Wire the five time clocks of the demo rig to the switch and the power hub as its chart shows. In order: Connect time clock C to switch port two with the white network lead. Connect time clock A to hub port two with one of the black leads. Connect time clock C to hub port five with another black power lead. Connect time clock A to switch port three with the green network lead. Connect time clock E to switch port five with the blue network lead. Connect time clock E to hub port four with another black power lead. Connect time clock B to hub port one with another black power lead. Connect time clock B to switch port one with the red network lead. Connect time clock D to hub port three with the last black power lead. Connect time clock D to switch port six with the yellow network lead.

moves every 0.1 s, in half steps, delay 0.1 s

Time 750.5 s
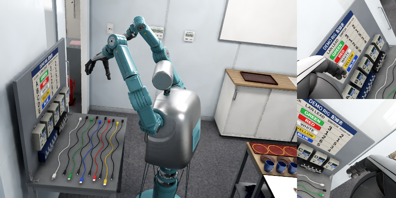C527 R469629635500600500409500541096t515488623i521606624m504606625e532632656 L450635565500600500591500460096t515512623i521394624m504394625e504636512

hold
R502494499e502496499 L502494499
R504482498e503486496 L504482498e504484498
R505466497e504472491 L506468499e508468498
R504454498501500502500e505464479 L504454500501500502500e509454500
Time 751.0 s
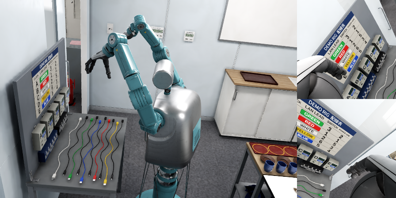C527 R469627634500600500409500541096t515488623i521606624m504606625e533630656 L450633564500600500591500460096t515512623i521394624m504394625e504634512

R502446499e501472440 L502444499e508450507
R500448500e501480431 L499448498e505452509
R499452498e504472457 L497456499e505454504
R497456499e506462485 L498458501e505452502
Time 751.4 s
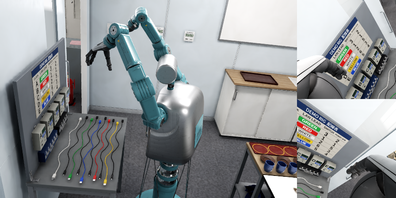C527 R470615634499600500409499540096t515488623i521606624m504606625e533624646 L450621564499600500591501460096t515512623i521394624m504394625e506624513

R498454501e507458496 L501454502e505452502
R498454501e506456499 L499456503e504452503
R504452498e508456498 L496458502e504454503
R507456496e508456498 L496466500e501456497
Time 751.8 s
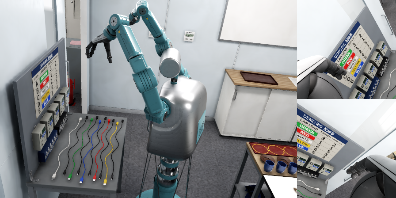C527 R470606634498600500408498540096t515488623i521606624m504606625e535615644 L450612564499600500591501459096t515512623i521394624m504394625e507614514

R507468496e506464503 L496478500499500498500e500468496
R504486498500500500500e503484505 Le499486498
Re501498502
R498502501 L498500501
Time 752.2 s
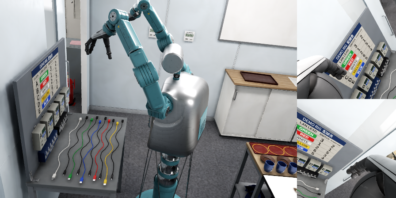C527 R471601634499600500409499540096t515488623i521606624m504606625e536608644 L450608564500600500591500459096t515512623i521394624m504394625e507607513

hold
hold
hold
L497502495500498500500
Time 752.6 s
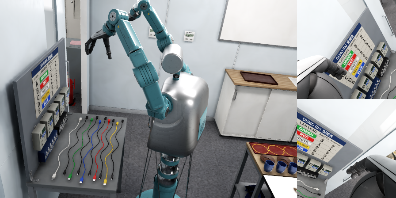C527 R471601634498600500409498540096t515488623i521606624m504606625e536608644 L450608565500600500591500459096t515512623i521394624m504394625e507607513

L493508483503496501500
L486516467504492500500
L480524452504488498500
L475536438505484497500e507526462
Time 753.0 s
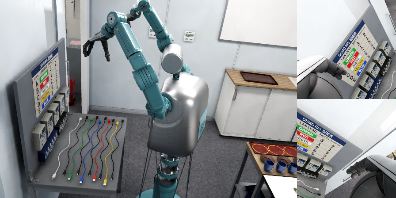C527 R471601634498600500409498540096t515488623i521606624m504606625e536608644 L447611560500600502593500464096t515512623i521394624m504394625e507609510

L472548429507480496500e508534452
L468562422508480493500e505544447
L466578421510480492500e501554443
L466596425509482491500e497566440
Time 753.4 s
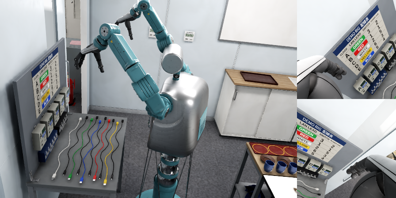C527 R471601634498600500409498540096t515488623i521606624m504606625e536609643 L441622544503600508597498477096t515512623i521394624m504394625e508616501

Re500500500 L467614436509486488500e493578442
L470630453511490487500e489588447
L475644475513494486500e481598453
L480652504510500485500e471604463
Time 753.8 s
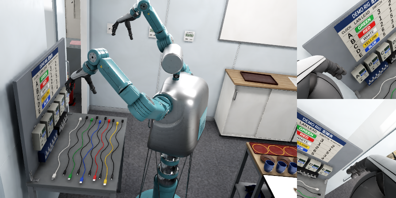C527 R471601634498600500408498540096t515488623i521606624m504606625e536608644 L435648533511598517599491486096t515512623i521394624m504394625e506633488

L482656535508508486500e462606477
L486652558506514490500e454606491
L489646572501520493500e448602506
L489636579495524498500e443594517
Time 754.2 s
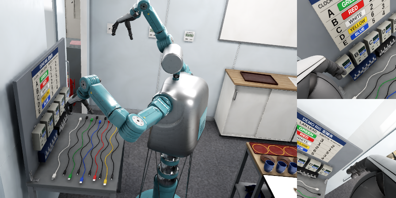C527 R471601634498600500409498540096t515488623i521606624m504606625e536609643 L432680541521595521596484478096t515512623i521394624m504394625e498656483

L485628581487526505500e441586530
L480616580480528513500e441574539
L478608576475528516500e444564547
L477594574471530523500e444552551
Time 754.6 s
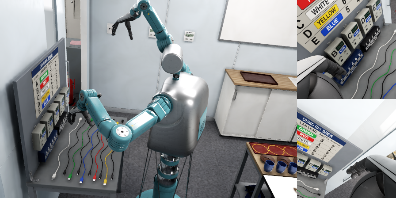C527 R471601634498600500409498540096t515488623i521606624m504606625e536608643 L428707558519598506591485462096t515512623i521394624m504394625e486675489

L479580578469534526500e447542557
L482566583469536531500e449534560
Re501500497 L486550587471538534500e452526563
L492538589472538536500e455518563
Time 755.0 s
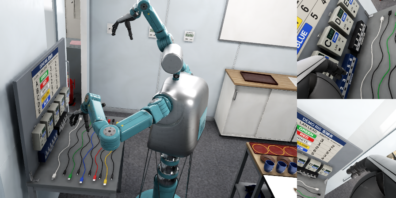C527 R471601634499600500409499540096t515488623i521606624m504606625e536608644 L422725577494598479579492439096t515512623i521394624m504394625e471686505

L497526586474538535500e459510563
Re499500498 L499516582476538536500e465506560
L505508579478536535500e469502556
L508502573482534533500e473498551
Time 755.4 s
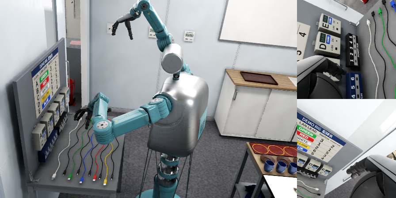C527 R471601634498600500408499540096t515488623i521606624m504606625e536608645 L421728592466588468563497423096t515512623i521394624m504394625e465687515

L509496566485530531500e478494546
L511494558488526527500e482494542
L511494549490522524500e487494534
Re500500500 L509494538493518520500e489494526
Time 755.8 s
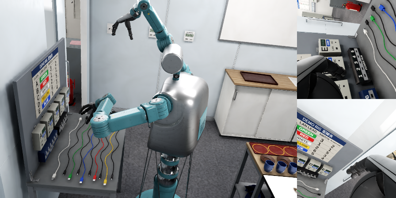C527 R471601634498600500409498540096t515488623i521606624m504606625e536608645 L422727607439573470544500410096t515512623i521394624m504394625e459686527

L508496527494514515500e493494520
L507498517496510509500e495496512
L503498510
hold
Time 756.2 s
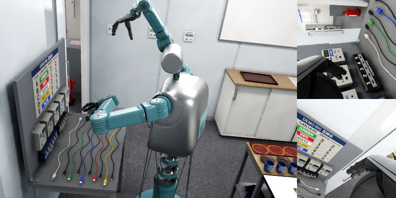C527 R471601634498600500409498540096t515488623i521606624m504606625e536608644 L423726612431567472537500407096t515512623i521394624m504394625e458685530

hold
hold
R499500498
R495502498498500501500
R485502497496500505500e497500511
